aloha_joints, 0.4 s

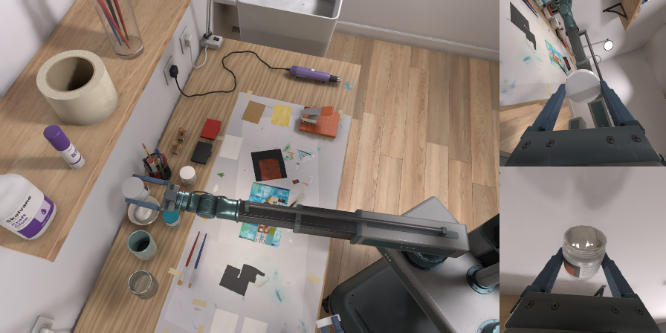R joints 38 164 162 -1 16 -9, 802 -760 211, 76 -59 27, 64 75 -18, 66. L joints -9 60 43 90 -96 165, 487 -140 148, -26 -97 0, -25 7 97, 66. Torso joints 419. Camera 741 -158 1252, -25 -41 -88, -87 50 1
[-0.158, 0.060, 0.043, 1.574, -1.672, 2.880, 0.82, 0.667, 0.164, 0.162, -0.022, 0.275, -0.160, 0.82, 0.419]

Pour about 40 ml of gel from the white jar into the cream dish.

[-0.158, 0.059, 0.043, 1.574, -1.672, 2.880, 0.69, 0.667, 0.164, 0.162, -0.011, 0.279, -0.046, 0.70, 0.419]
